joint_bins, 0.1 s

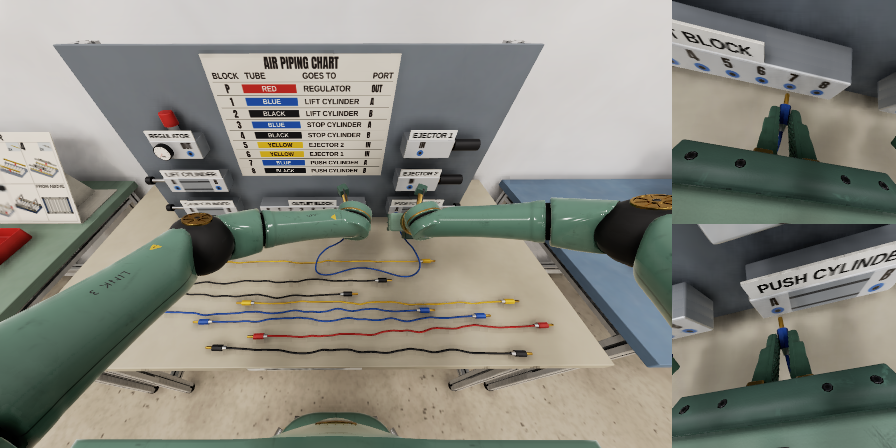R joints 86 34 -113 89 46 -57 -76, 623 -197 874, 68 0 -74, 0 -100 0, 13. L joints 76 -1 -98 62 52 -75 -75, 623 -33 873, 67 2 -74, 1 -100 -2, 13. Torso joints 349. Base. Head 0 47. Camera 142 0 1385, 68 0 -73, 0 -100 0

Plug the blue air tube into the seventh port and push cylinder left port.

128 127 128 125 129 131 125 1 128 127 128 125 128 130 126 0 128 128 128 128 128 128
